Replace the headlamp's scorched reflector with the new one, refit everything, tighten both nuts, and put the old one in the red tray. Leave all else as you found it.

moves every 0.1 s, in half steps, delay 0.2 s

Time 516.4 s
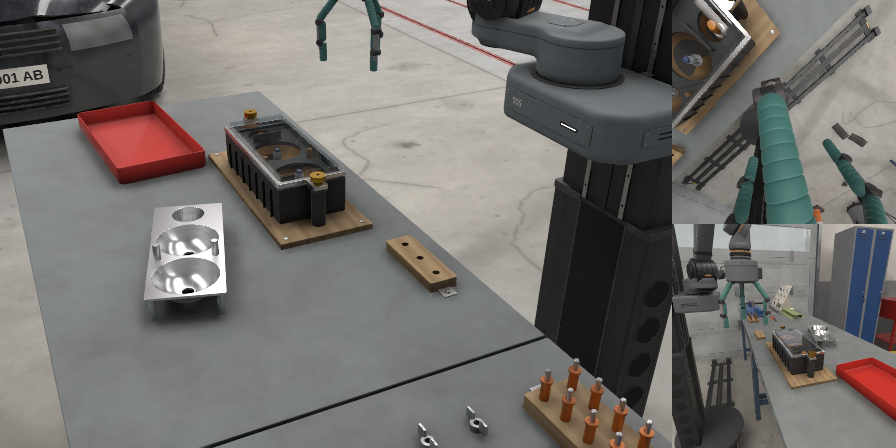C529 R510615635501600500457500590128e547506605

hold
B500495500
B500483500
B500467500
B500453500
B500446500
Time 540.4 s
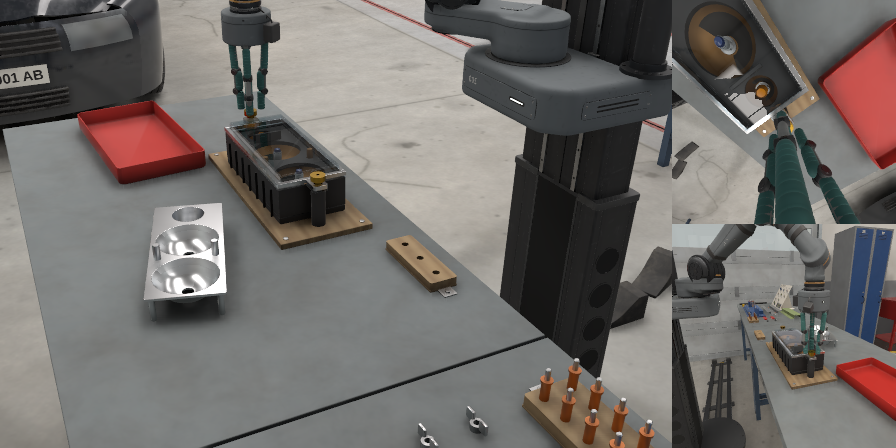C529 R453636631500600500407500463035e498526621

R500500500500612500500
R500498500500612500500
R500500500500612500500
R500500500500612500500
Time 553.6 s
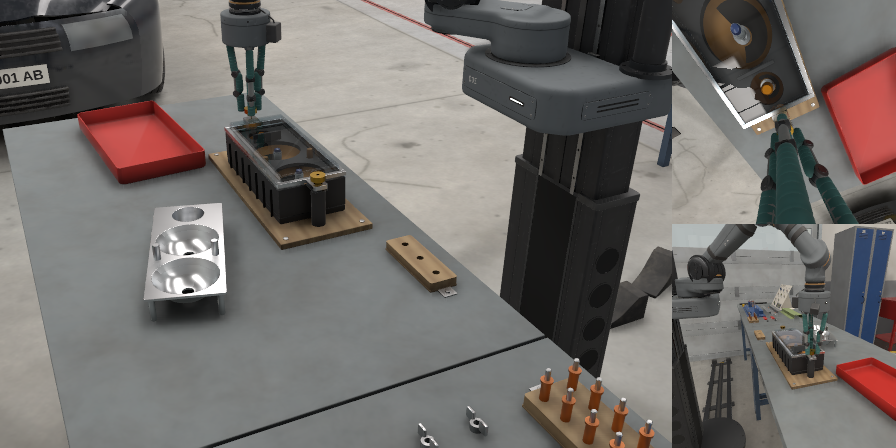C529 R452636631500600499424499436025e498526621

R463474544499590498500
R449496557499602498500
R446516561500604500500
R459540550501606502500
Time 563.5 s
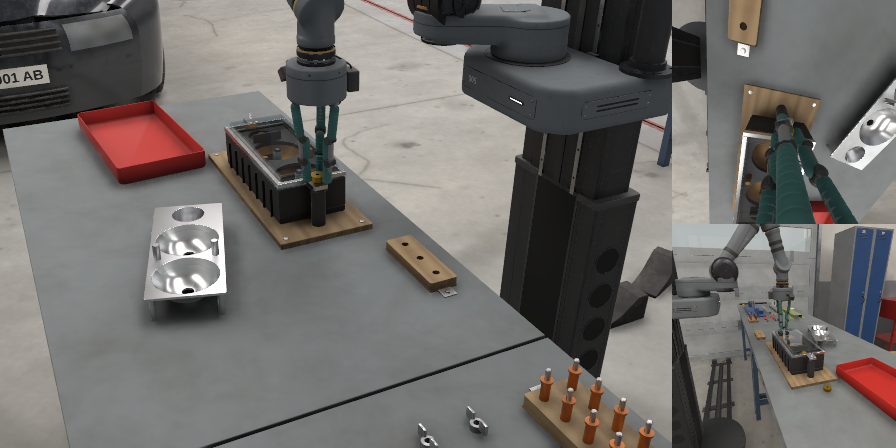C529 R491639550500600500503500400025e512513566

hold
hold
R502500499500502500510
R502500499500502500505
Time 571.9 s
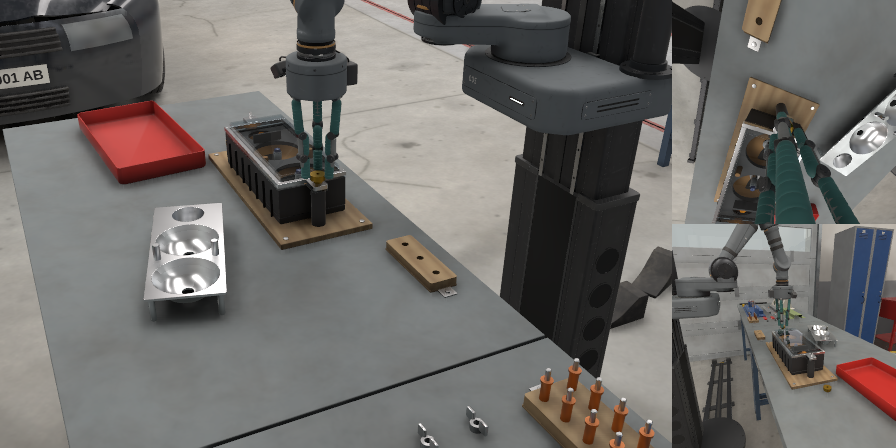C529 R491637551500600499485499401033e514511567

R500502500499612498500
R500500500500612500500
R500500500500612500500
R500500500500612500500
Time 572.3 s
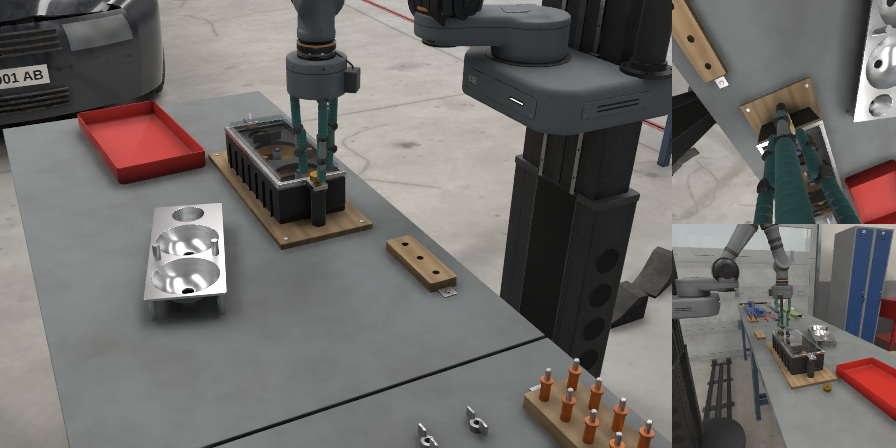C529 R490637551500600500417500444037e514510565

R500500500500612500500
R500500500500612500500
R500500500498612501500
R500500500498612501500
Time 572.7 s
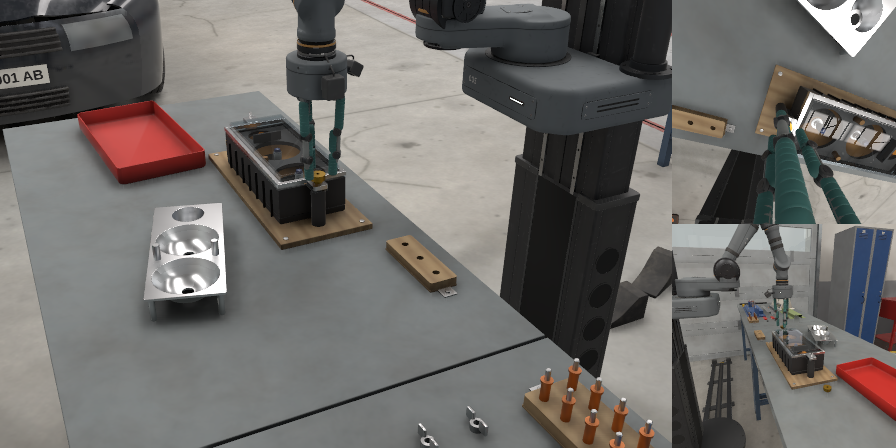C529 R491637551500600500403500525037e514510563

R500500500499612498500
R500500500499612498500
R498500501500610500500
R498500501500612500500
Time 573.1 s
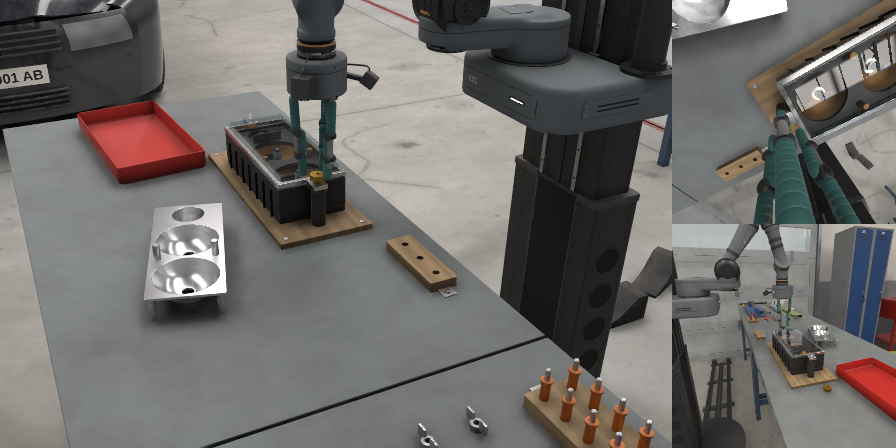C529 R491637551500600500454500589037e514510561

R500500500500612500500
R500500500500612500500
R500500500500612500500
R500500500500612500500
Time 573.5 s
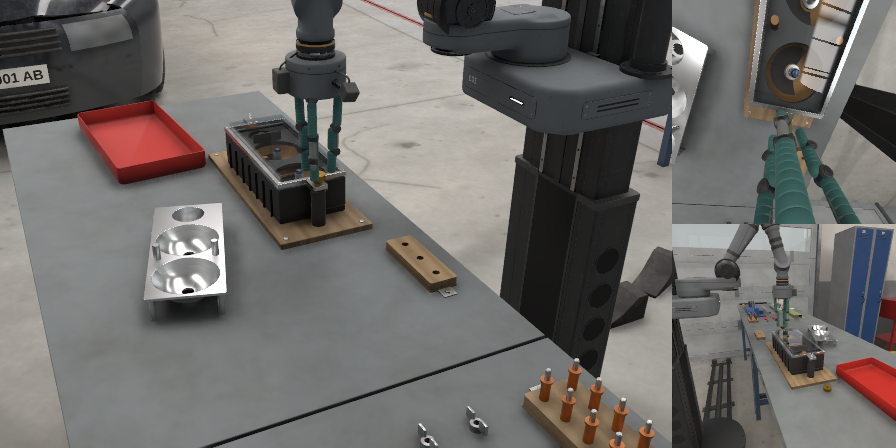C529 R490637551500600500536500593037e514509559

R500500500500612500500
R500500500500610500500
R500500500500612500500
R500504500500612500500
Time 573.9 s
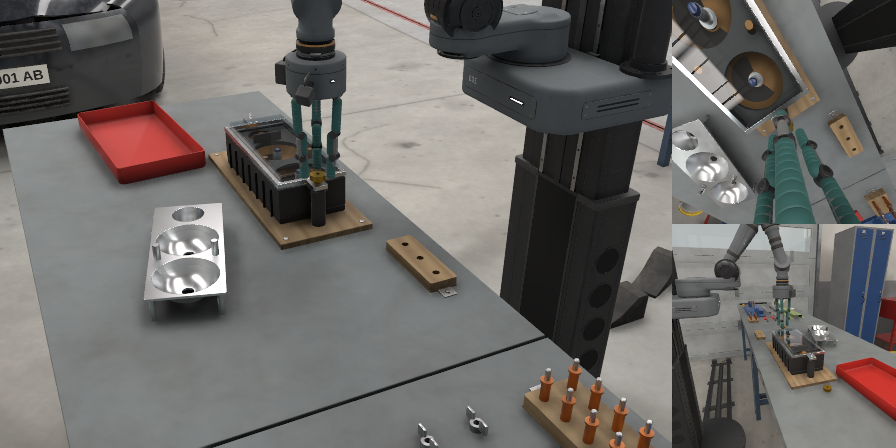C529 R491637551500600500593500536037e515510557

R500508500500606500500
R500510500500580500500
R500510500500550500480
R498506501500524500500
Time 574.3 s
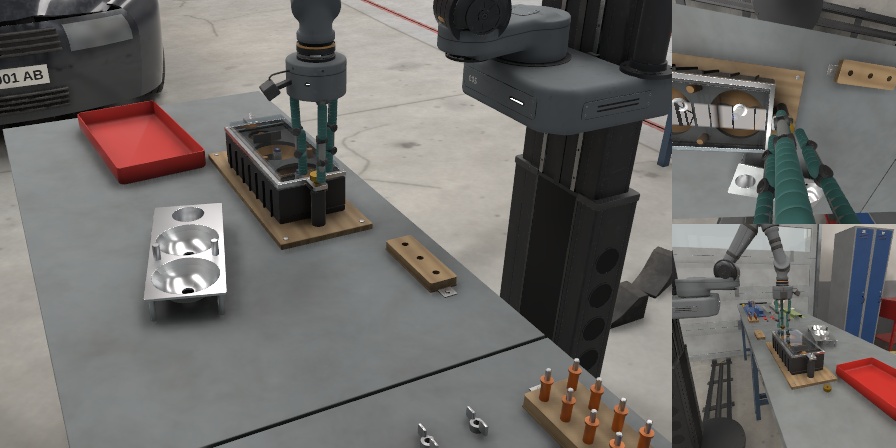C529 R491638550500600499595500468037e516511556

hold
hold
R501500502
hold
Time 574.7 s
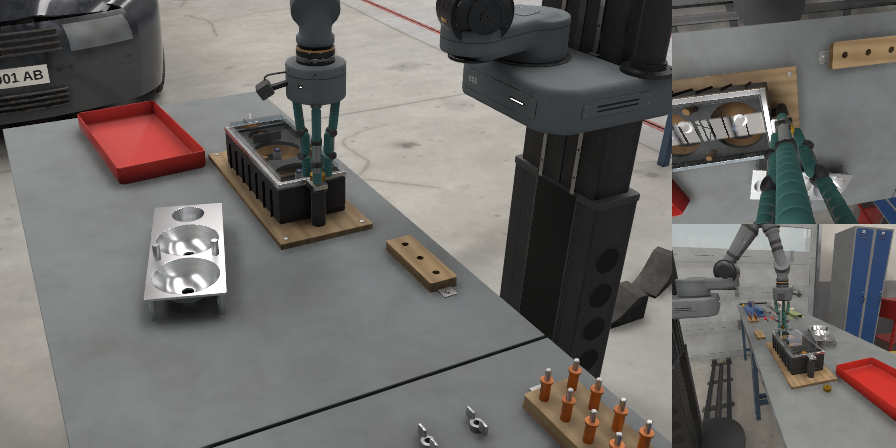C529 R491639550500600499588500453026e515512555

hold
hold
R501500502500492500500
R499500503503450501500
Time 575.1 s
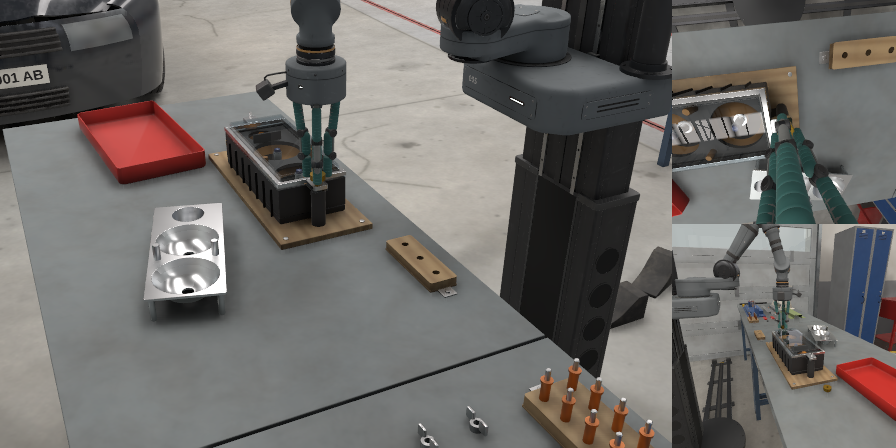C529 R491639550500600499588500453025e515512555

R499500503503406501500
R499500503500384500500
R500500504500380500500
R500500504500380500500
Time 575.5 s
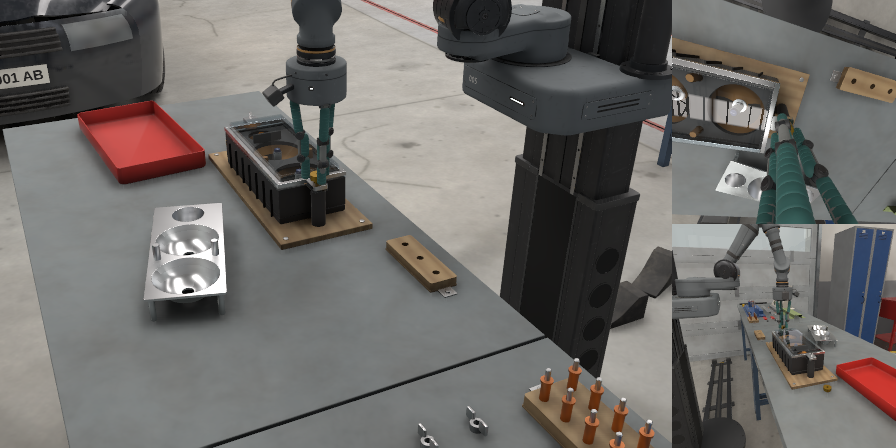C529 R491639550500600500600500497025e515511555

R500500504501380502500
R500500504501380502500
R500500504503378501500
R500500504503378501500
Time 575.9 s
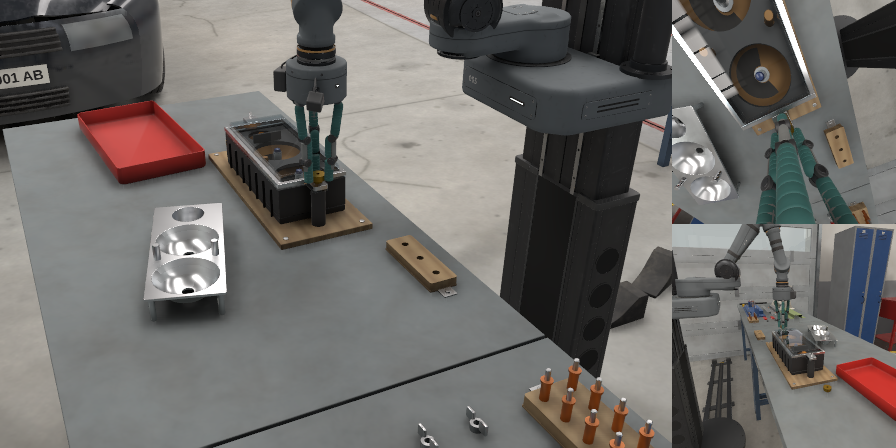C529 R491639550500600499565501576025e513511557

R499500503503380501500
R499500503503380501500
R499500503501380502500
R499500503501380502500
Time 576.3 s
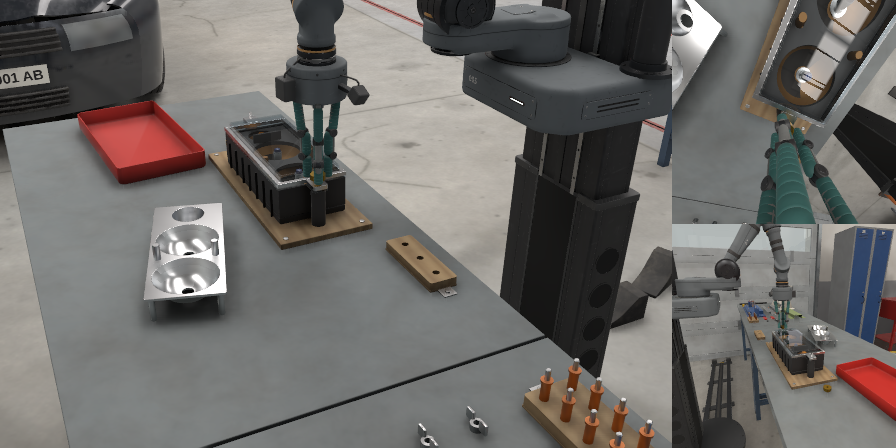C529 R491639550500600500471500596025e512511559

R499500503503380501500
R499500503503380501500
R499500503501378502500
R499500503501380502500
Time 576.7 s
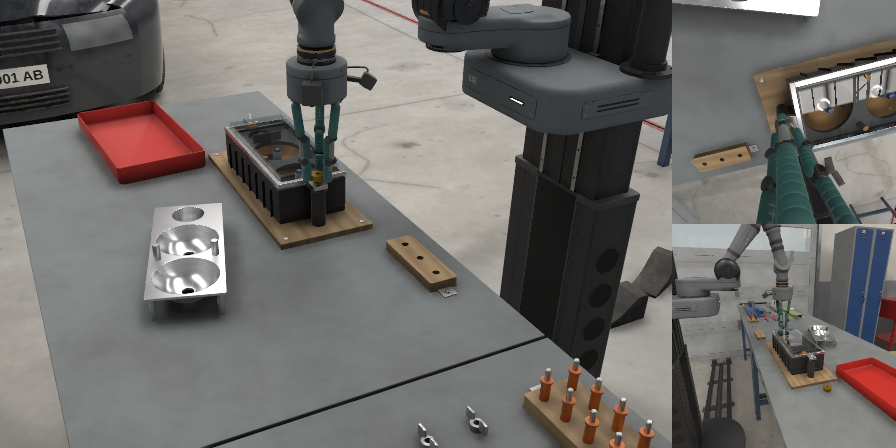C529 R491639550500600500408500538025e512511562

R498500501501380502500
R498500501501380502500
R500500500501380502500
R500500500501380502500
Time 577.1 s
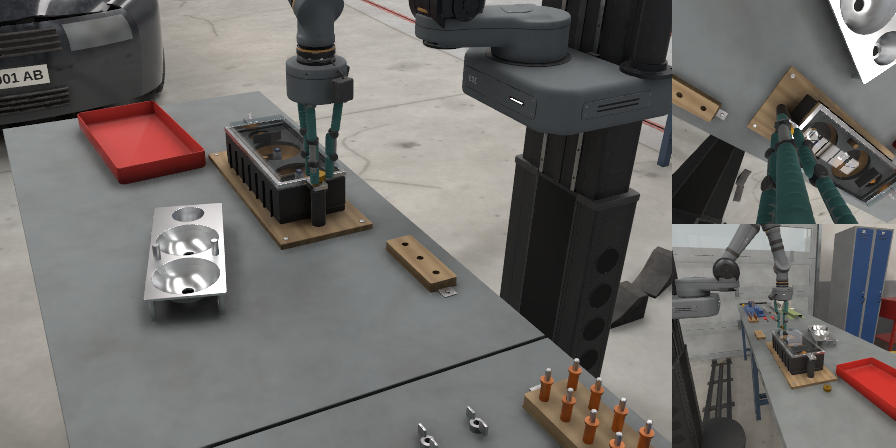C529 R491639551501600500412500452025e512512564

R500500500501382502500
R500500500501382502500
R500500500501390502500
R500500500501430502500
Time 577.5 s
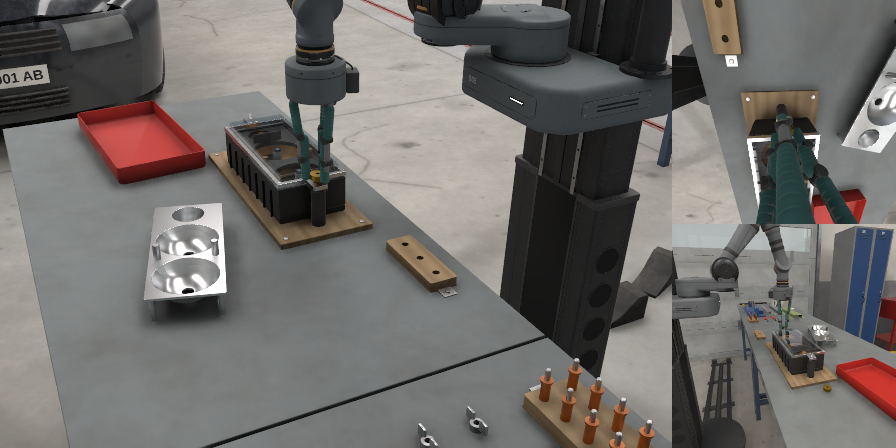C529 R490639551501600500482500402025e512512566

hold
hold
hold
R503500501498500501510
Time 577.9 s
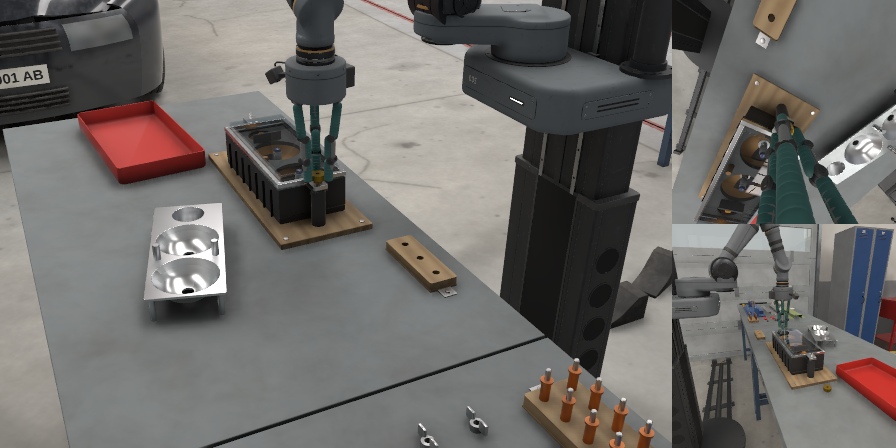C529 R490639550500600500513500401025e512512566

R503500501498500501505
hold
hold
R497496499500508500500
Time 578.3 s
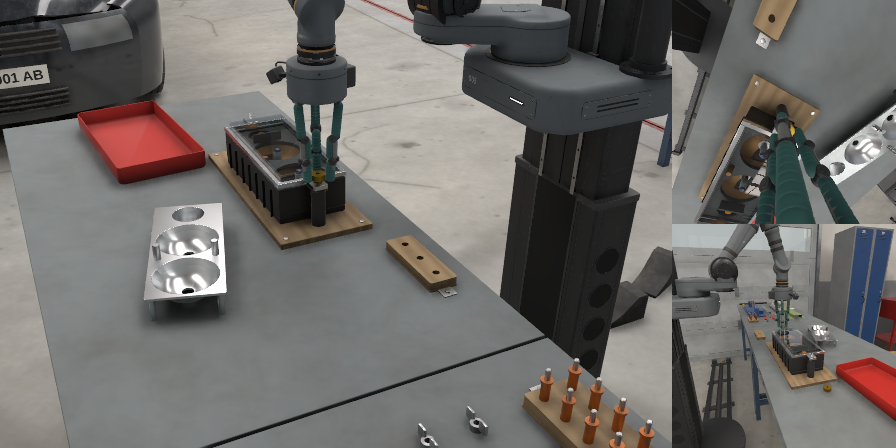C529 R491639551500600500513500401030e513512566

R497488499500524500500
R497486499500550500504
R500492500500582500500
R500498500500606500505
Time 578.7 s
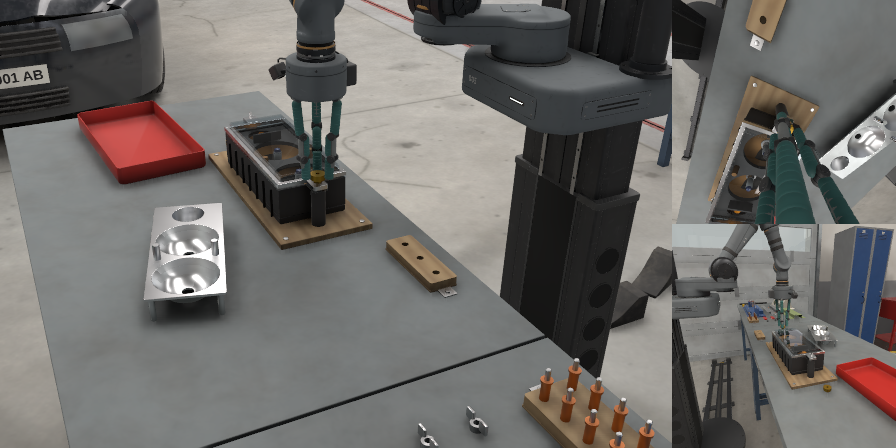C529 R490637551500600500494500400032e514511567

R500502500499612498500
R500502500499612498500
R500500500500612500500
R500500500500612500500
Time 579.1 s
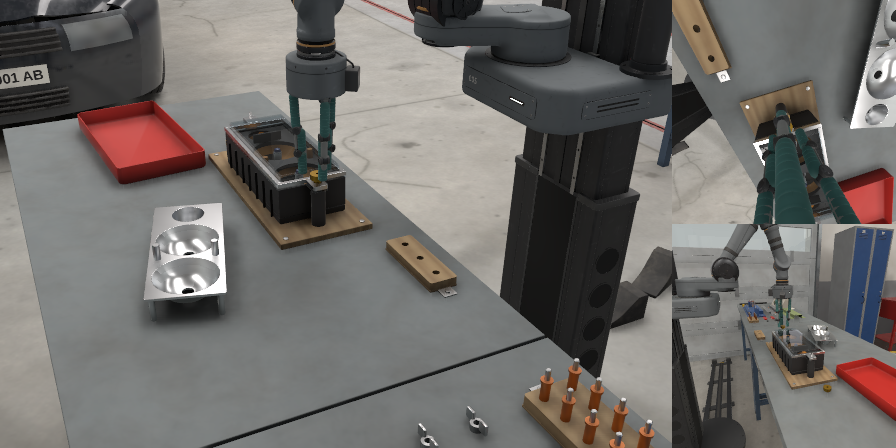C529 R490637551500600499430500428037e514511566

R500500500500612500500
R500500500500612500500
R500500500499612498500
R500500500499612498500
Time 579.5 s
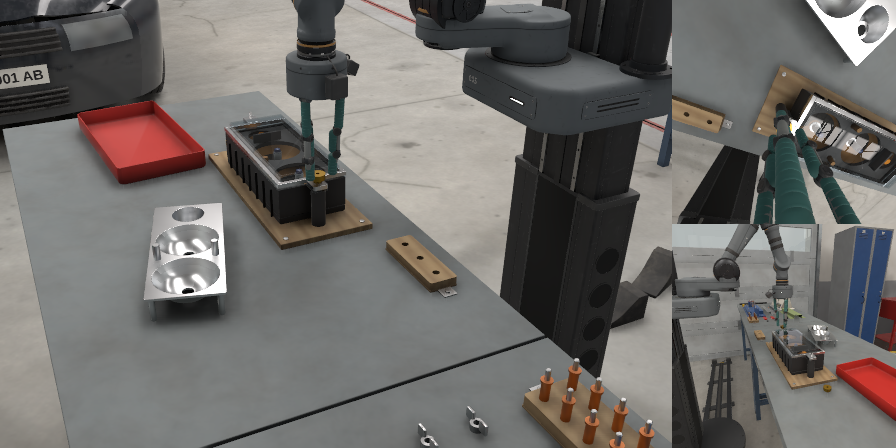C529 R490637551500600500401500515037e514510563

R498500501500610500500
R500500500500610500500
R500500500500612500500
R500500500500612500500
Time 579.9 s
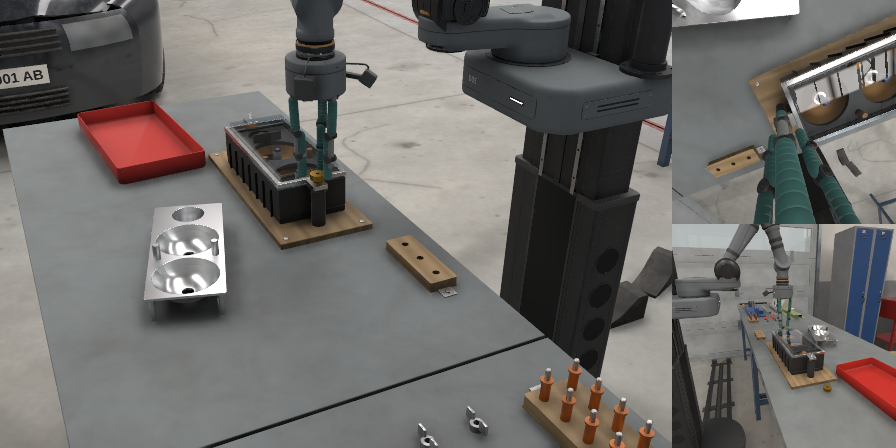C529 R490637551500600500445500583037e514510561

R500500500500612500500
R500500500500612500500
R500500500500612500500
R500500500500612500500
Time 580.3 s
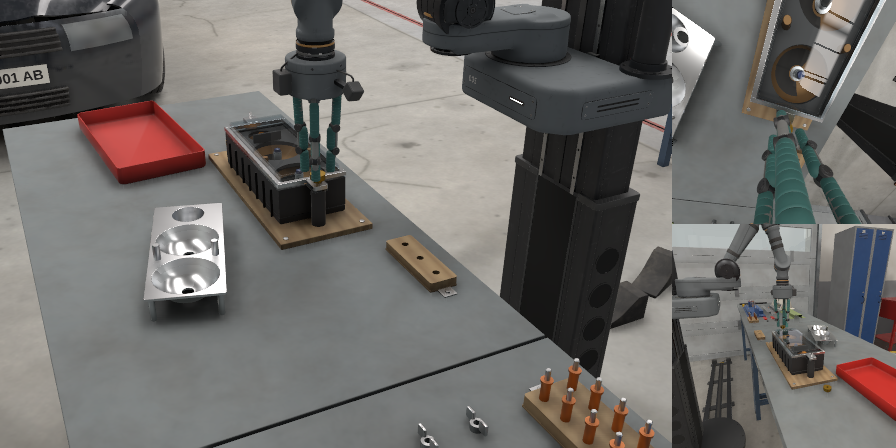C529 R490637551500600500526500597037e514510559

R500500500500612500500
R500500500500610500500
R500500500500610500500
R498502501500612500500
